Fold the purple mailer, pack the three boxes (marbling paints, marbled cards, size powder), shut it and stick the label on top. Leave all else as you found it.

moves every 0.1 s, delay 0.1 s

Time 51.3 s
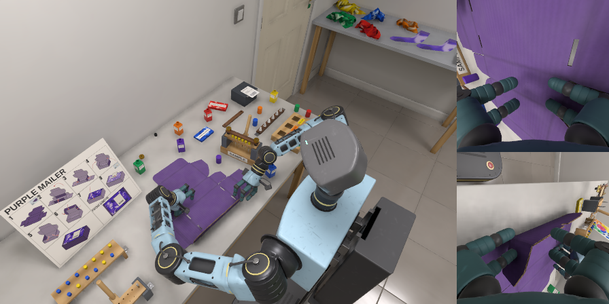C549 R517764414452571449451429448047t519468616i519532615m481532616r481468616e609694465 L460775418538582542445557439038t519527611i519473612m481473612r481527612e466710326

R479501471
R487500482
R497500495 Lr500509503
R510500512
R522500526 Lt500508503
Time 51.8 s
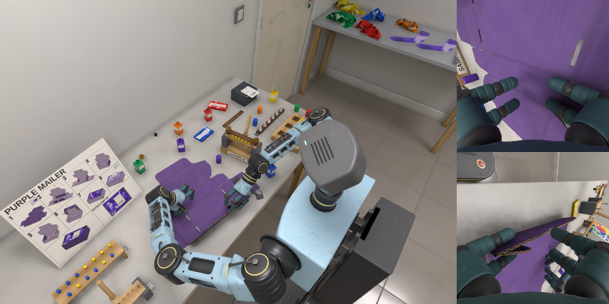C549 R509764405452571449452429448048t519468616i519532615m481532616r481468616e600697465 L460775418538582542445557439039t519527612i519473612m481473612r481527612e466710326

R534500537
R537499545501500500500t500503499i500498500m500498500r500502500
R530497555503500497500t500510496i500485494m500485494r500516494 Lr500509503
R518497561505500495500t500501499i500498499m500498499r500502499
R503498563507500493500t500503498i500494497m500494497r500506497
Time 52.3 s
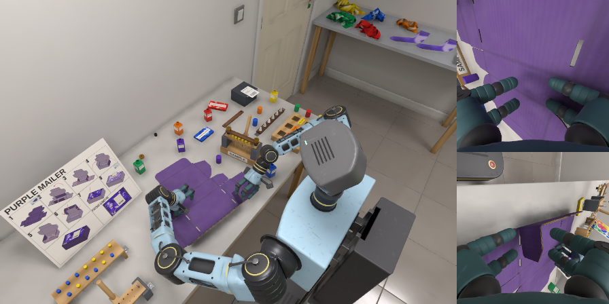C549 R522764423452573451450431447035t519474613i519525613m481525614r481475614e617692464 L460775418538582542445557439039t519528612i519473612m481473612r481527612e466710326

R490500560507500493500t500498499i500504499m500504499r500496499e488495504 Lt500507503
R474504553508500492500t500504498i500495497m500494497r500505497e469499507 Lr500509502
R461508547508500493500t500499499i500503499m500503499r500497499e455504507
R452513540507500494500m500502500e445508505
R449517535506501495500i500504501 Le500501501
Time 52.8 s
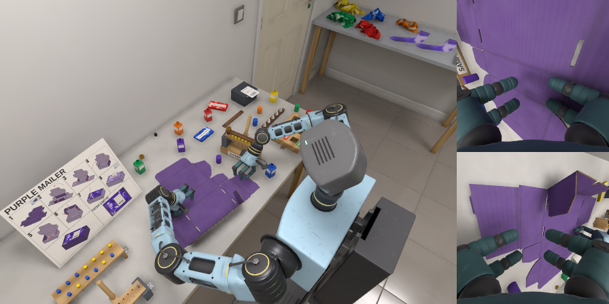C549 R515766447460582458444442440035t519474612i519525611m481525611r481475612e604692466 L460775418538582542445557439039t519528612i519473612m481473612r481528612e466710326

R450520531
R457520526503501498500m500501500
R472514516
R486507507
hold
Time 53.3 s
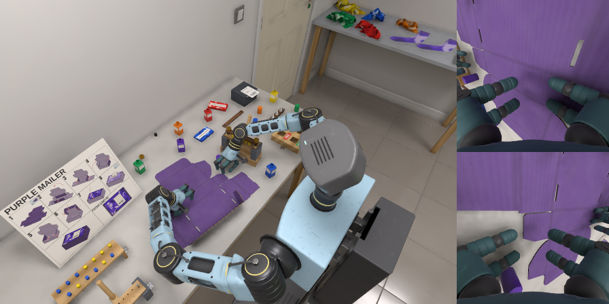C549 R498773458464585461442447439039t519472612i519527612m481527612r481473612e586697464 L460775418538582542445557439039t519528612i519473612m481473612r481528612e465709326

hold
hold
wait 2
R498500499
hold
hold
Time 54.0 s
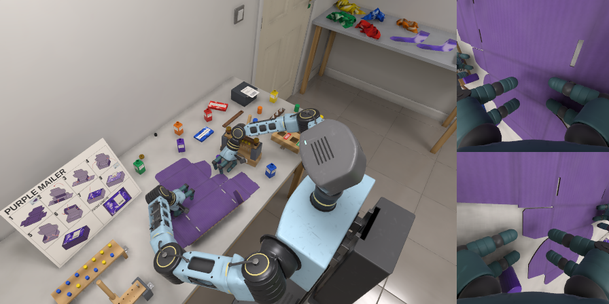C549 R497773458463585462442447438039t519472612i519527612m481527612r481473612e586697464 L460775418538582542445557439039t519528612i519473612m481473612r481528612e465709326

hold
R504505492500504500500
R508509484500508500500 Lt500506502
R507509483
R501505487500504500500
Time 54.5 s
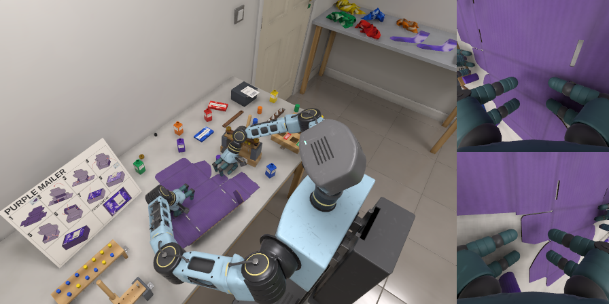C549 R498775455461585464438447442039t519472612i519527612m481527612r481473612e589697465 L460775418538582542445557439039t519528612i519473612m481473612r481528612e465709326

R493502489
R489500489
R490497491
R493493493
R494489494
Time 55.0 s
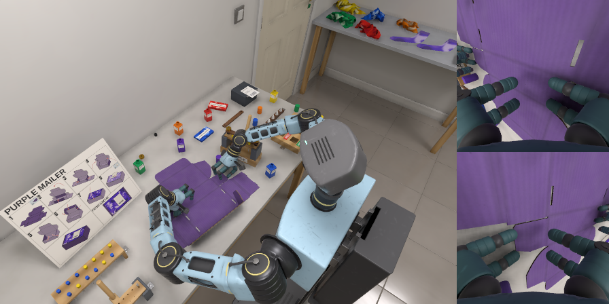C549 R496775452461585465437448443040t519472612i519527612m481527612r481472613e587697464 L460775418538583542445556438039t519528612i519473612m481473612r481528612e465709326

R494486493
R492483492t500501499r500501499
R490480490e495489502
R487478487r500502499e493490501
R483478484t500501499e490491500
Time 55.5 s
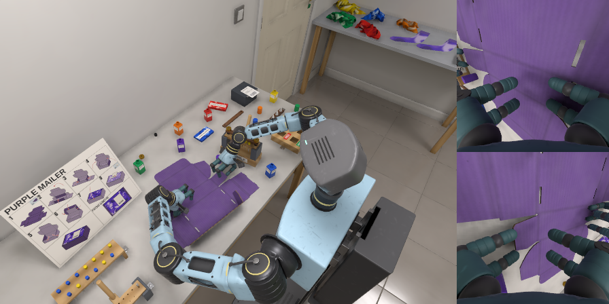C549 R495767450461585465437448442039t519472612i519527612m481527612r481472612e587693465 L459775418537583542445556438039t519528612i519473612m481473612r481528612e465709326

R479481480r500501499e486494498
R477485477e482496497
R474492476t500499501e479498495
R474498475t500498502r500499502
R476505477r500498502
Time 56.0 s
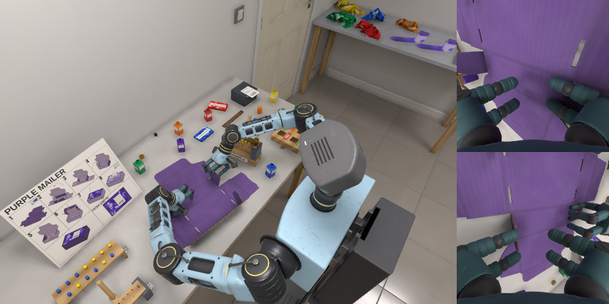C549 R485761442461585465437448442036t519475610i519527612m481527612r481475610e579691464 L459775418538582542445557439039t519528612i519473612m481473612r481528612e465709326

R479511480t500496503 Lr500508502
R485518485r500496503
R489523490t500495503
R492523493t500495503r500496502
R493521493t500499500
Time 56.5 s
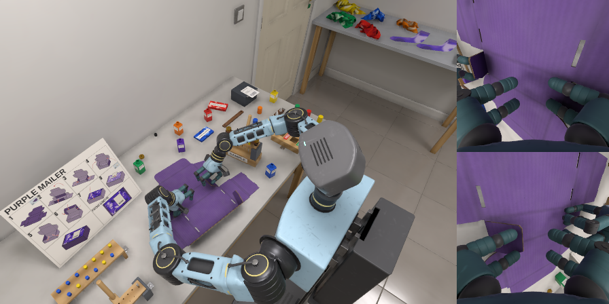C549 R478768436461585465437447443040t519471613i519527612m481527612r481472613e572695460 L459775418538582542445557439039t519528612i519473612m481473612r481528612e465709326

R494518494r500500499
R495516495t500501499
R497510497r500501499
R499503499
R503491502
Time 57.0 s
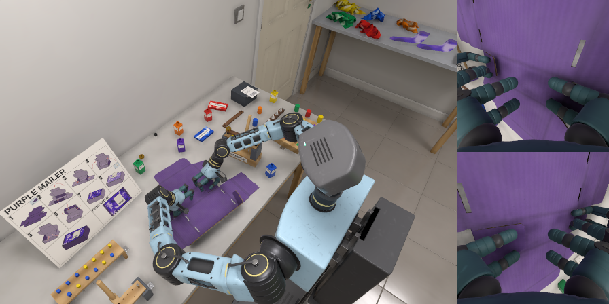C549 R476773434461585465437447443039t519472612i519527612m481527612r481473612e569699458 L459775418538582542445557439039t519528612i519473612m481473612r481528612e465709326

R507479506
R516473514t500500499e519484512
R524470521e527481515
R524465522e528480514
R519463517e524481511
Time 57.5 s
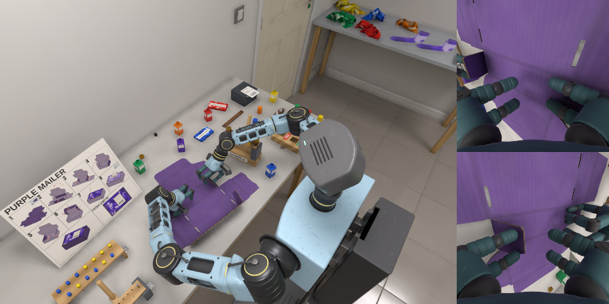C549 R483762440460585465437447443038t519473611i519527612m481527612r481473612e578692463 L459775418538582542445557439039t519528612i519473612m481473612r481528612e465709326

R511471509t500499501
hold
R501495501
hold
hold
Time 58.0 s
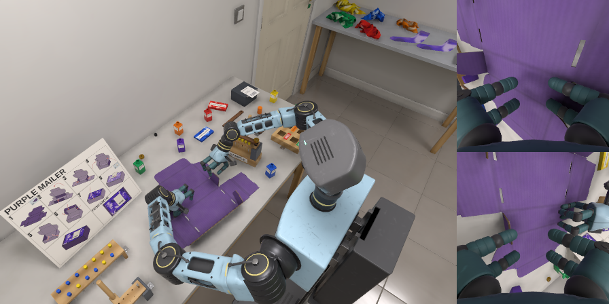C549 R486755442461585465437447443039t519472612i519527612m481527612r481473612e581689465 L459775418538582542445557439039t519528612i519473612m481473612r481528612e465709326

hold
hold
hold
R501500500
hold
R501500501
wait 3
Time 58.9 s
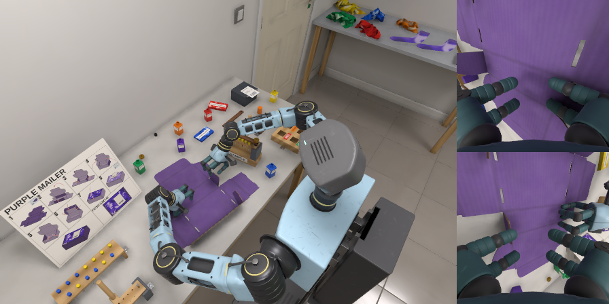C549 R486755442461585465437447443039t519472612i519527612m481527612r481473612e582689465 L459775418538582542445557439039t519528612i519473612m481473612r481528612e465709326

R500494500504491500500t500493505i500508506m500508506r500492506 L503486501t500511506i500495504m500495504r500514506
R500488499508481500500t500485515i500521519m500521519r500479519 L504466500t500512506r500515506
R499483498511474499500t500478517i500526518m500526518r500474518 L505449495t500511505r500514505
R500482496512472499500t500483512 L508442486502501499500t500501500r500501500
R500485492512471499500t500490505 L514448471502502498500t500497498r500497498
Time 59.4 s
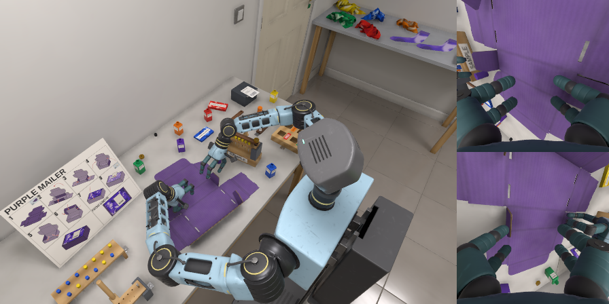C549 R486751442470589465454455423085t519451629i519551630m481551630r481449630e578687464 L461761417538582543445558439052t519536618i519468615m481468615r481537619e462704320

R499490489512471499500t500495502i500503501e478491493 L520457458503503497500t500496497r500496497e489484452
R498494486512471499500e476491491 L526471445503503496500
R498497483512471499500e476492490 L531481437504503495500
R498498481512471499500e476494489 L534491431504504495500
R499500481512472499500e478495489 L535498430504504495500
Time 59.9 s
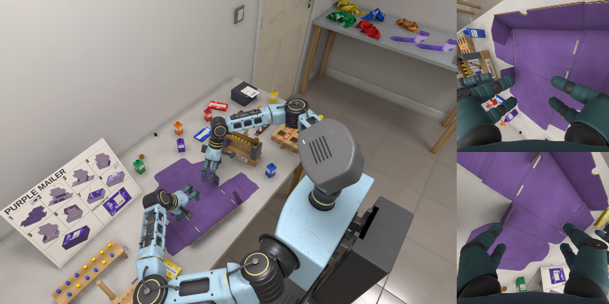C549 R485748437485595472492470405093t519446631i519554631m481555631r481445631e569683461 L471748395543578546446563444048t519532615i519468615m481468615r481532616e460698294

R499502483512472500500e479496489 L535507431503504495500
R499505486511472500500e481497489 L535514432503504495500
R500509491511471499500 L534522434503505495500
R500512495512471499500 L532526439503505495500
R501515497512471499500 L523521457502503496500
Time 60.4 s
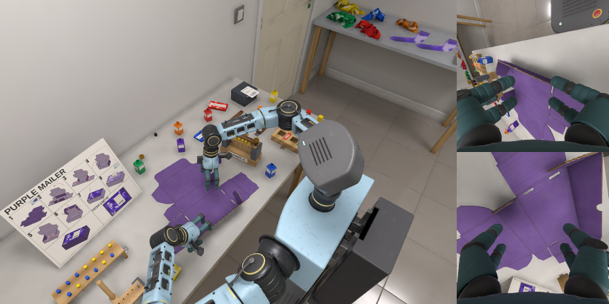C549 R485751432496599485533487407093t519446631i519554631m481555631r481445631e560682456 L484754366550572548447569451048t519532615i519468616m481468615r481532616e469692268

R501517499512472500500
R501523500511475500500 L505504492
R501529501509478500500
R501539501506485500500e491514491
R501544500504491500500e489518489 L501501501
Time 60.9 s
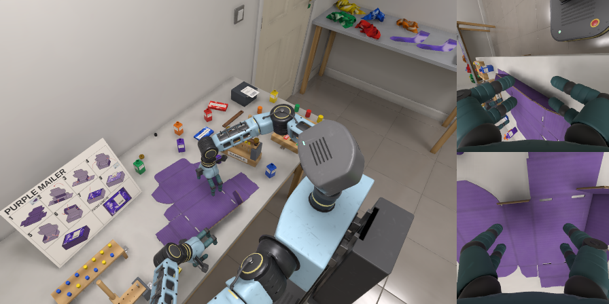C549 R484762432500600498564499423093t519446631i519554631m481555631r481445631e555685453 L487757360552571548448571452048t519532615i519468616m481468615r481532616e472690264

R502544500502496500500 L499510507
R502537500 L497520514
R501524500 L495527520
R501512500 L494527522
L491515523
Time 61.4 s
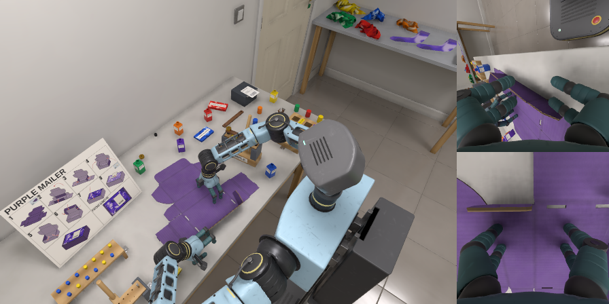C549 R484774432500600500567500426093t519446631i519555631m481555631r481445631e553691450 L486764365553570548448571452048t519532615i519468616m481468615r481532616e470695268

Rm500499500 L487502524
L486492524
L491489524
L502492524
Rm500498501 L514495525
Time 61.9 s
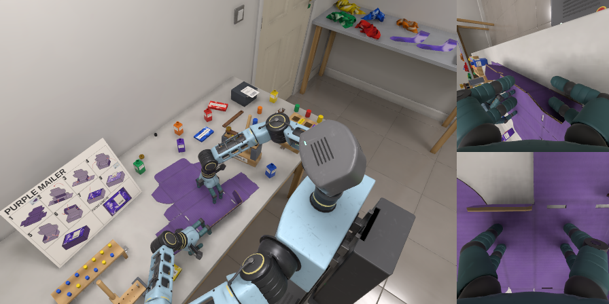C549 R484774432500600501567500426093t519446631i519555631m481555631r481445631e553691449 L482764376553571548448571452048t519532615i519468616m481468615r481532616e466701278

Rt500499500 L525498528
Rr500501501 L533499530e494509523
L535500529e494508523
Ri500499501 L532501525r500499499
Ri500498501m500497501 L522501515
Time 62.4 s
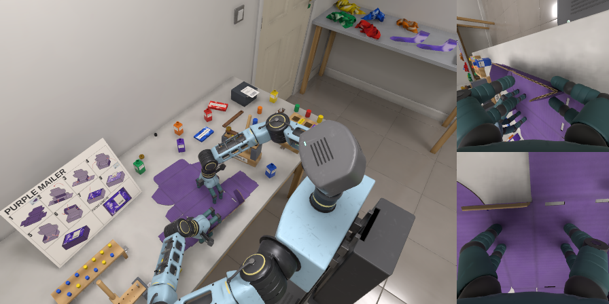C549 R484774432500600500567500426094t519445631i519555631m481556631r481446631e553691450 L493764387552571547448571452048t519532615i519468616m481468615r481532616e464705287

Rt500501500 L509500505
Rm500496501 L491500492
L477500480
L464500469
Rt499501500i500497501m500495501 L456499464t500496496i500504496m500504496r500496497
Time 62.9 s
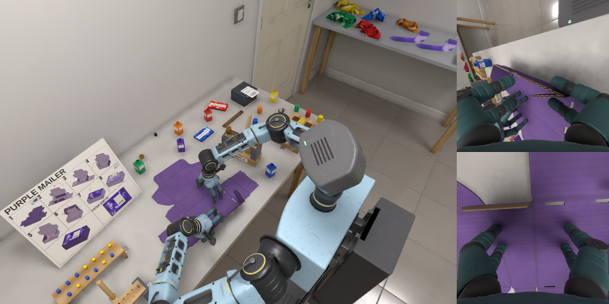C549 R484774432500600500567500426094t519445631i519555631m481556631r481446631e553691450 L489764383552571548448571452048t519532615i519468616m481468615r481531615e464704284

L447498469498501502500t500491497i500513496m500513496r500487496
L439497479495500505500t500484493i500524488m500524488r500476488
Rt500501500 L437497494493500507500t500497499i500505498m500505498r500495498
Rm500495501 L439500508493500508500t500505500i500493501m500493501r500508501e489499526
L446504524493500508500r500513504e486503542
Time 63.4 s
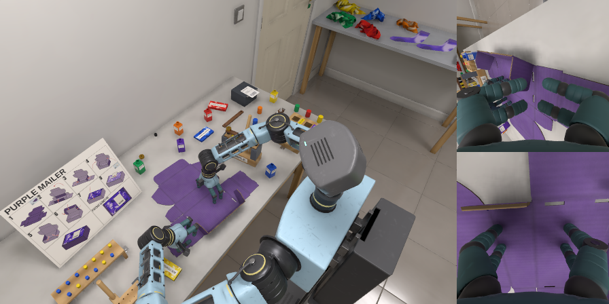C549 R484774431500600500567500426093t518446631i519555631m481555631r481445631e553691450 L464763375548576543444565448027t519523611i519480610m481480610r481519610e464701283

Ri500497501r500501500 L452508537493500508500
L459512547493500507500
Rm500494501 L465517551494500506500
Rt501500500 L469521551496499505500
L473521547
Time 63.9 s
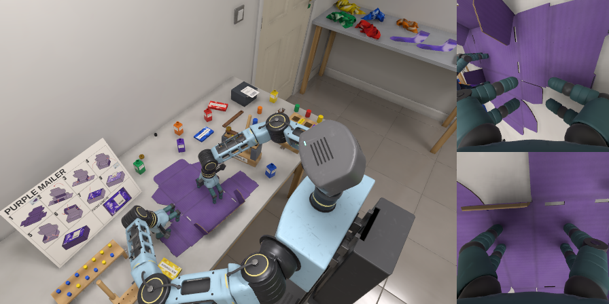C549 R484774431500600500567500426093t518446631i519555631m481555631r481445631e553691450 L446769393542583536439555444038t519527612i519473612m481473612r481527612e460705309

L483516532499499503500
Ri500496501 L492508517
Rr500502501
hold
hold
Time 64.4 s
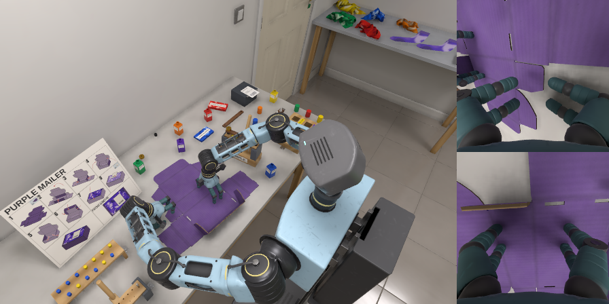C549 R484774431500600500567500426093t519445631i519555631m481555631r481445631e553691450 L442773401540584536438554443038t519527612i519473612m481473612r481527612e463706321

hold
hold
Rt500501501m500494502 L500501501
L500501502
hold
hold
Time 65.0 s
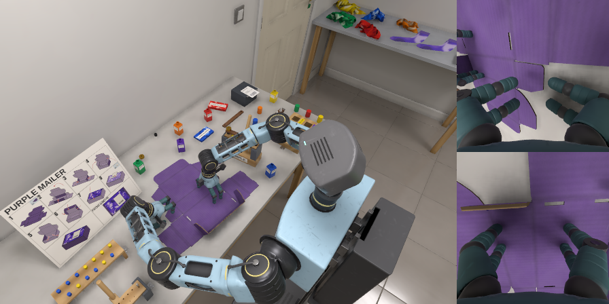C549 R484774431500600500567500426093t519445631i519555631m481555631r481445631e553691450 L441773401539585536438553443038t519527612i519473612m481473612r481527612e463706322

Rm500494501
hold
Rr500503500
L501501500
L505505498500498500500
L509509497500496500500
L510508499500496500500
